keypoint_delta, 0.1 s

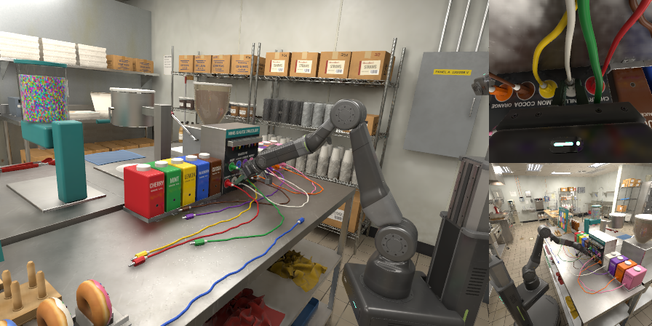R 7 414 1275, -57 71 43, -60 0 -80, 16. Base. Camera 471, 2 25 97, 100 -7 0

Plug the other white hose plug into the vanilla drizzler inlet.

R490501508487496490506496515 B500500500
